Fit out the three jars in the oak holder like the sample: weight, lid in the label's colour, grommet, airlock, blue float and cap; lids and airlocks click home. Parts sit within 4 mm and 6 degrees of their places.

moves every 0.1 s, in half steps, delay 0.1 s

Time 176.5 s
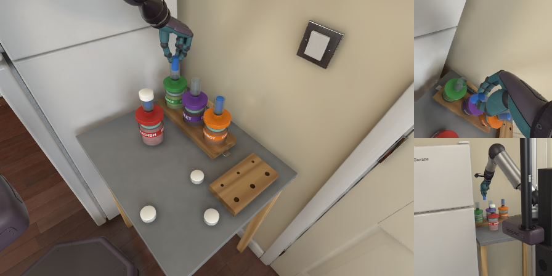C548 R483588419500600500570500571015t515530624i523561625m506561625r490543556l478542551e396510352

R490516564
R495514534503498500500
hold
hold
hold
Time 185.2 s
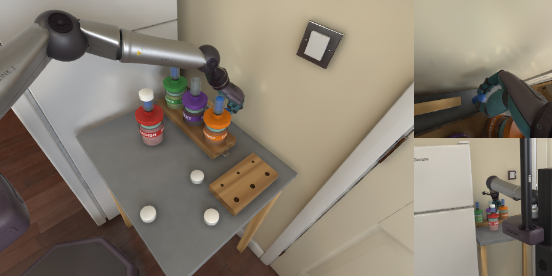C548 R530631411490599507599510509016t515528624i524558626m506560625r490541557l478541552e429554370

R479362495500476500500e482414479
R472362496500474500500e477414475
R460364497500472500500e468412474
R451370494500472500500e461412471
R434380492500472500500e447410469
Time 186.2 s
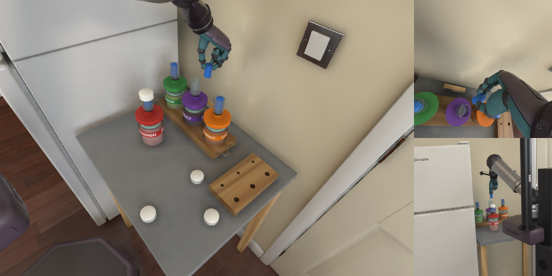C548 R506590409488599503591509541015t514528624i525557625m506560625r490542556l478542551e409519358

R454504495
R476506495
hold
R498500497t503513497i498494498m499493497r500501499
hold
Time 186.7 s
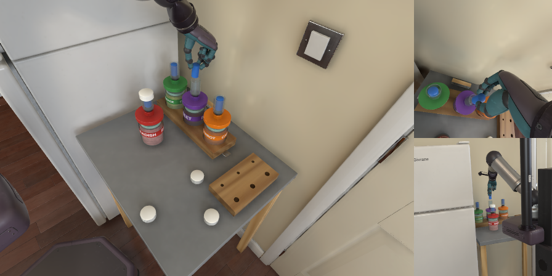C548 R501590409488599502589510544015t515528624i525557625m506560625r490542556l478542551e405517357

hold
hold
hold
hold
R499508498504500495500
R500516500504500489500t500513496m500495497
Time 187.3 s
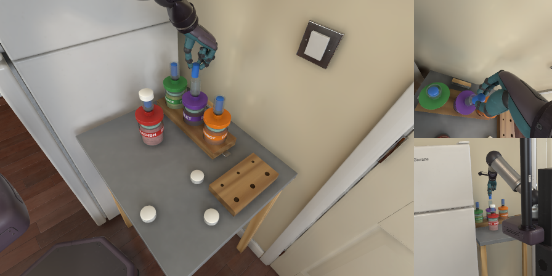C548 R501591409488599502589510544015t516528624i524558626m505559625r490543556l478542551e405517357

R497526500504500489500
R497534500
R499544498502500496500
R500548497
R502538496
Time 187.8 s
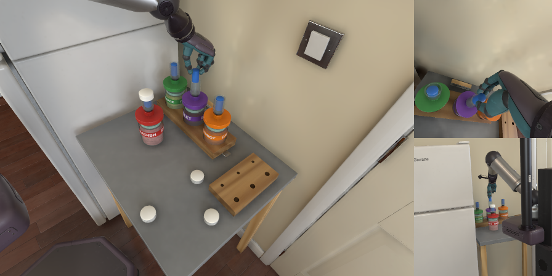C548 R501598409493600504590504544015t515529624i524558626m505560625r490543556l478542551e404517358

hold
R500508497
hold
hold
hold
R499498498t501506499i499496499m500497499
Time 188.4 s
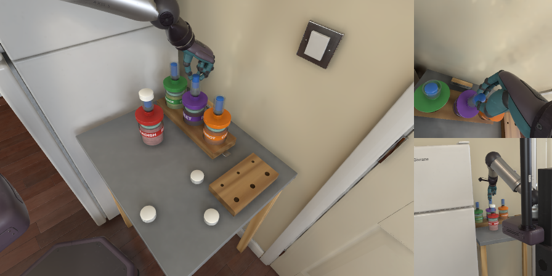C548 R501601409493600505590504544015t515529624i524558626m505560625r490543556l478542551e405518358

R499496498t500501500i500499500m500500501
Rt500498500i500502500m500502500
R500492497t500496500i500504500m500504500
R500476497t500491499i501515499m500512499r500499502l500499501
R502458489500502500500t500479500i499526499m500523500r500498506l500500503
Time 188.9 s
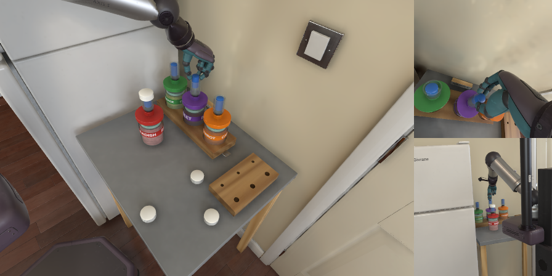C548 R501600409493600505590504544027t515523624i525564626m505565625r490542556l478542551e404518358

R506450458500506500500t500485500r500498506l500499504
R512454422499510498500i499512500m501512500r500498504l501497504e487468472
R517474388499514498500i500503500r500499503l501498504e491464467
R521496370499518498500l501499504e495466466
R520516363499520498500r500500502e502470466
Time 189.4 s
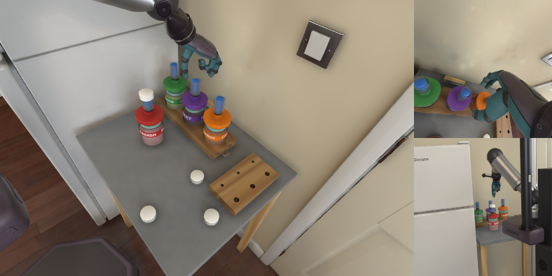C548 R503593395494600505592504538062t515508624i524585625m506585625r490540563l479539558e402512353

R521528360499522498500r500500502e509474468
R521538360499524498500
R520542363498524497500r500501501
R520548366496524498500
R518554367496526498500
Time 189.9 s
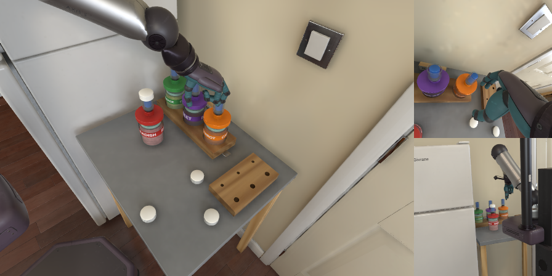C548 R508600369496600504597502523062t515508624i524585625m506585625r490540565l479539559e405507346

R518560367496526498500
R518562370496526498500
R519566371496526498500
R517572375498526497500
R518578380498526497500
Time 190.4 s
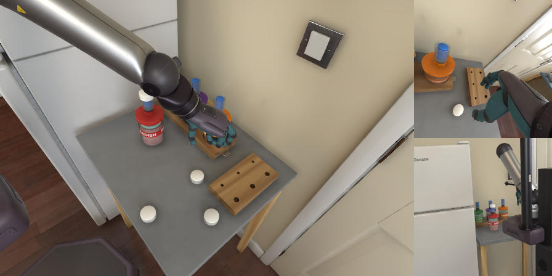C548 R512612344498600503600502506062t515508624i524585625m506585625r490540566l479539559e415506341

R516584384499526498500
R516590391497524500500
R512598399497522500500
R510602413496520498500
R509604428499518498500
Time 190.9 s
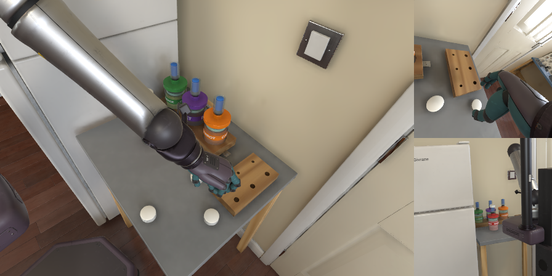C548 R515631323499600501599501490062t515508624i524585625m506585625r490540566l479539559e435508325

R506594451499514498500
R504576472499510498500
R500550487
hold
hold
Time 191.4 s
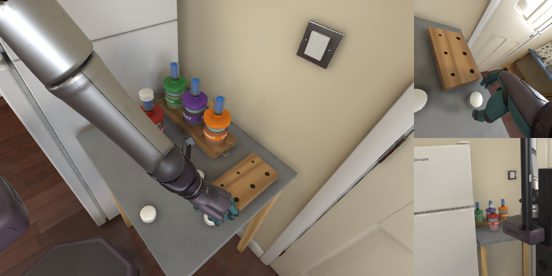C548 R516645317500600500599500483062t515508624i524585625m506585625r490540566l479539559e449514313

hold
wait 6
R498510501t500506500i500495500m500495500
R498520501
R498530501i500495500m500495500
R497530500t500504500i500495500m500495500
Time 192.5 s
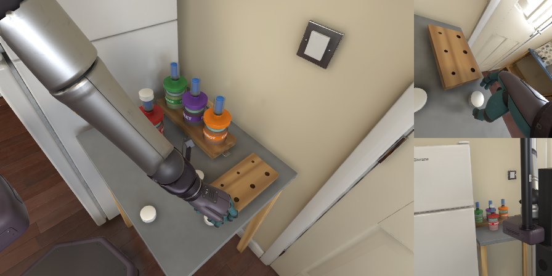C548 R516647317500600500599500483053t515513624i524581625m506581625r490540566l479539559e451516312

R497520500t500504500i500495500m500495500
R497512500t500504500i500495500m500495500
R497504500502500499500t500504500i500495500m500495500
Rt500504500i500495500m500495500
Rt500504500i500495500m500495500
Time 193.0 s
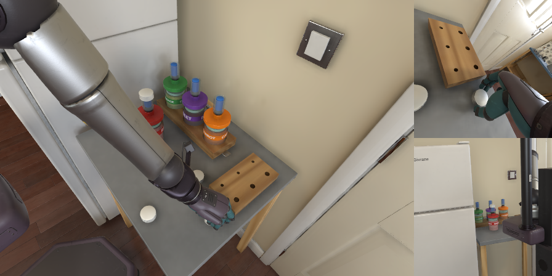C548 R516651317500600500599500483040t515519624i524573625m506573625r490540566l479539559e454518311

Rt500499500i500495500m500500501
R499498498i500498500m500501500
Rt501506499m500497499
Rt501513498i499497499m500494498r500500497l500500498
Rt501510499i499498499m500496499l501500497
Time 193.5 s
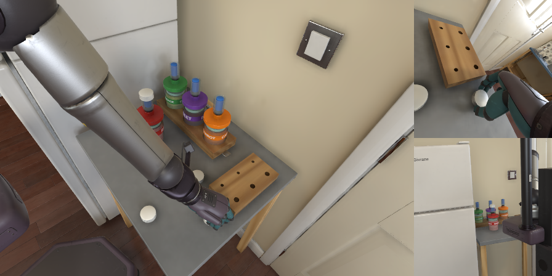C548 R516651317500600500599500483037t515519624i524570626m506571625r490540565l479539559e454518310

Ri499496499m500496499r500500497
Rt500509499m500495499r500500497l501501497
R497496500t500511498i500494499m500494498
R497478500r500500497l500500498
R498456504500498500500r500501497l500500498
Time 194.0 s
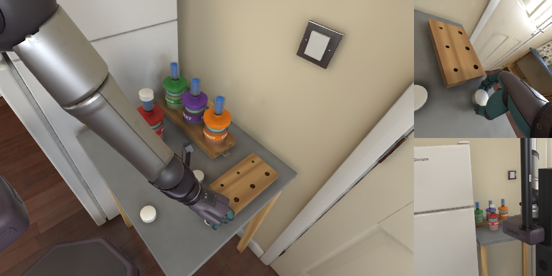C548 R516650317500600500599500483035t515520624i524570625m507571625r490540561l479540555e453518310

R499424516500494500500t501512498l500500498
R500402530498490501500m499494499r500501498l500501498
R500394547500488500500r500501498
R502396560500486500500t501513498m500493498l500501499
R504398572502484499500i499494499r500501499l500501499
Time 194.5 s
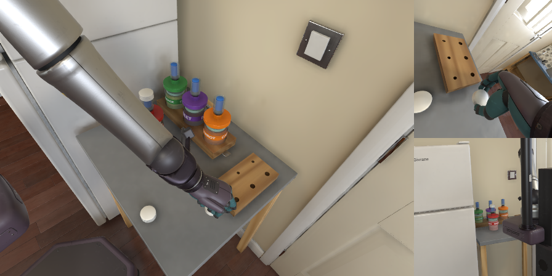C548 R516635321500600500599500488035t515521624i524570625m506571625r490542557l479541552e438509324

R504398586502482499500r499501499
R504396596500480500500
R503400605500478500500t501514497
R504404609499478498500
R505410614500478500500t501515497
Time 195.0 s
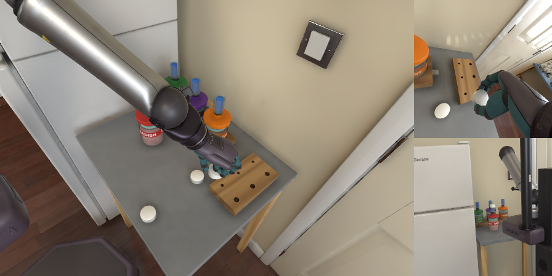C548 R517616339500600501600500501035t515521624i524569625m507571625r490542556l478541551e419511346

R506416615500478500500i499493499m499493498
R505422618500478500500
R506428622500478500500
R506432625500480500500
R507442627500480500500
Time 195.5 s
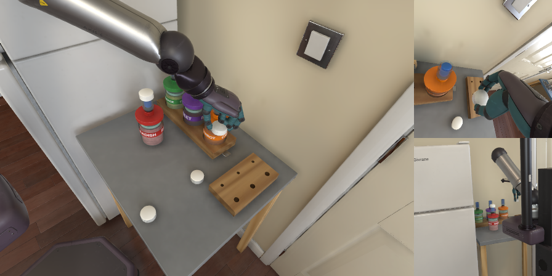C548 R518599365500600500599500517035t515521624i524569626m506571625r490542556l478541551e410513352

R507454627500482500500
R506474612500486500500e501536534
R504498586502490499500e504536532
R502512553502494499500
R500512527
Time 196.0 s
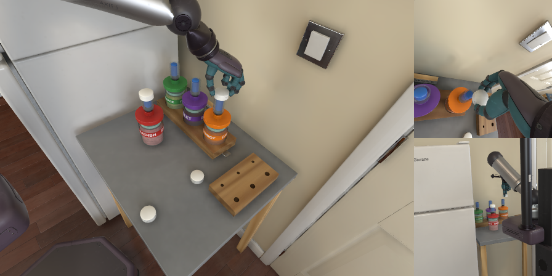C548 R519594385500600500597500525035t515521624i524569626m506571625r490542556l478541551e410519358

hold
hold
hold
hold
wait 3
R499508498503500500500
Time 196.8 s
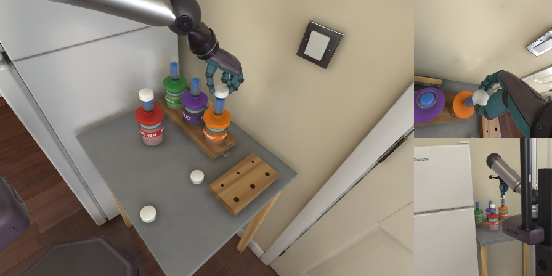C548 R519596387500600500596500526035t515521624i524569626m506571625r490542556l478541551e410520359

R497516500507500502500
R499524498
R499524498
R500524497
R499524498
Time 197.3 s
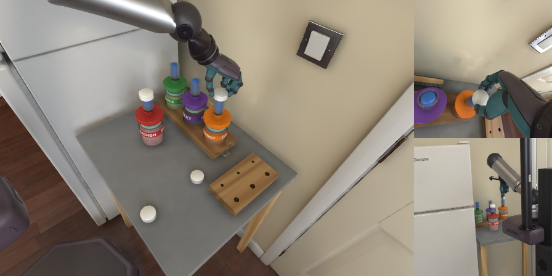C548 R519600388499600503596500526035t515521624i524569626m506571625r490542556l478541551e412520359

hold
hold
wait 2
R499500498
hold
hold
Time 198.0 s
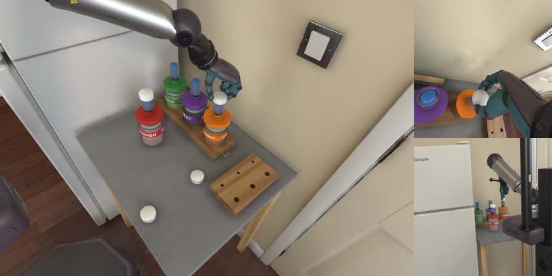C548 R519602388499600503596500526035t515521624i524569626m506571625r490542556l478541551e412521359

hold
Rt500507499i499496499m500496499
R500496497t500501500i500499500m500499500
Rt500498500i500502500m500502500
R500492497t500496500i500504500m500504500
R499474496t500491500i500513500m500511500r500499502l500499501
R502460489500498500500t500488500i500515500m500513500r501497503l501497503
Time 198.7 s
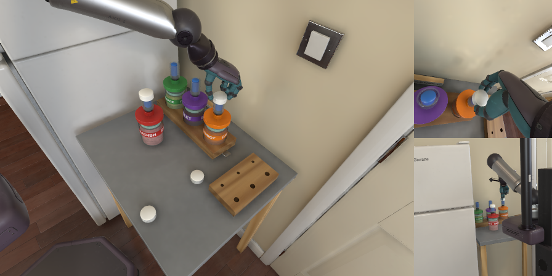C548 R519602388499600503596500526042t515517625i524573626m506574625r490542556l478541551e412520359

R512466459500496500500t500492500i500510500m500509500r500499506l501498505
R524488422499492498500t500497500r500499504
R526524394499490498500
R520554383499486498500r500500502l500500502e557468436
R501578387500484500500r500500502
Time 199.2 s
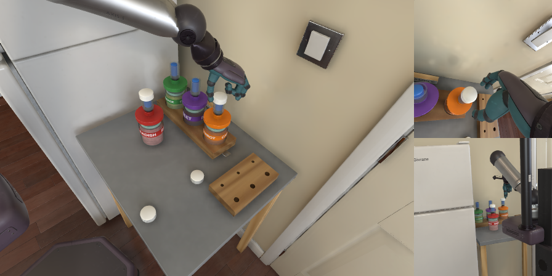C548 R522599376499600503595500530063t514508625i524585626m506585625r490540562l479539556e417514350

R483594393497484500500r500500502l500500502
R463602406497484500500r500500502
R448604419497484500500r500500502l501500502
R441596437499484498500r500500502e564474398
R444586452499486498500e560484406
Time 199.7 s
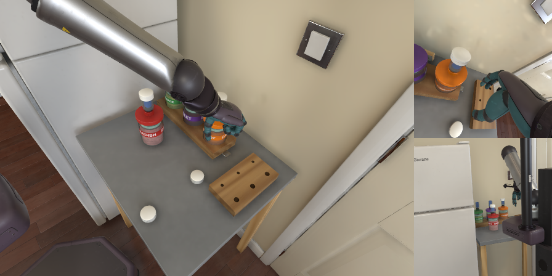C548 R517620356499600502591500541063t514508625i524585626m506585625r490540566l479539559e429508333

R446578460497488500500e547498443
R445588466498488501500e530524507
R446600470497488500500
R458596477499490498500
R474580482498492497500
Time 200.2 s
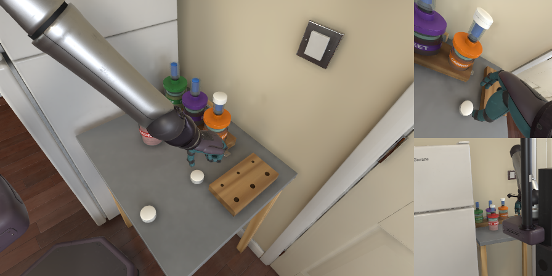C548 R507636350498600501588501548063t514508625i524585626m506585625r490540566l479539560e436513334

R488552487
hold
R498512497
hold
hold
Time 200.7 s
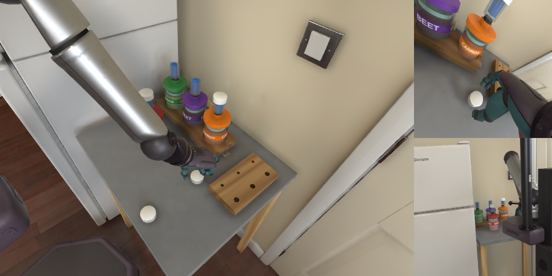C548 R505645349500600500586500550063t514508625i524585626m506585625r490540566l479539560e438518340

hold
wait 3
R500510500t501504500i500497500m500495500
R500520500
R500530500t500504500i500497500m500495500
R499530498t500504500i500496500m501495500
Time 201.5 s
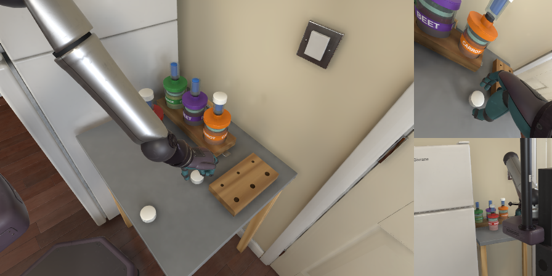C548 R505648349500600500586500550055t515512625i524583626m506580626r490540566l479539560e439521341

R499522498t500504500i500496500m501495500
R499512498t500504500i500495500m500495500
Rt500504500i500494500m500495500
Rt500504500i500494500m500494500
Rt500504500i500493500m500494500
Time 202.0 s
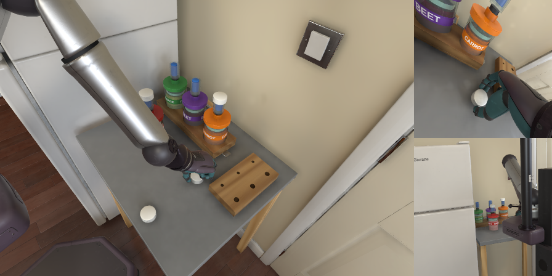C548 R505650349500600500586500550041t515517625i524574626m506572626r490540566l479539560e440523343

Rt500505500i500493500m500494500
Rt500500499i500493500m500500499
Rt500503499i500497499m500498499
Rt500510498i499496498m500496498r500500498l500500499
Rt501514498i499496498m500494498r500500497l500500497
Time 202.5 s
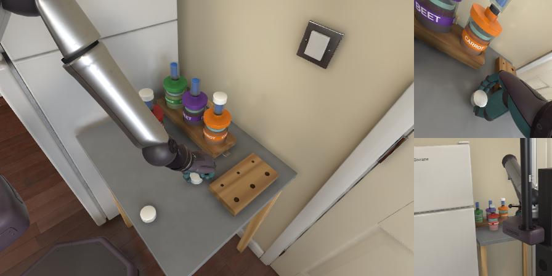C548 R505650349500600500586500550036t515518624i524569625m506569625r490540566l479539560e440523344

Rt501511499i499496499m500495499r500500497l501500497
Rt501511499i499495499r500500497l501501497
R499494498r500500497l501501497
R499476498m500494498r500500497
R497450502r500500497l500500498e482456466
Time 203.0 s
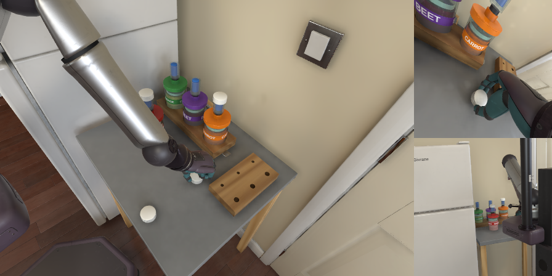C548 R505650349500600500586500550035t515519625i524569625m507569625r490540561l479540555e439523343

R488418514502498499500e465428446
R477392529t501511498r500501497l500500498
R466380548500496500500
R456380562498496501500
R458390568500496500500r500501499l500501499e443428416
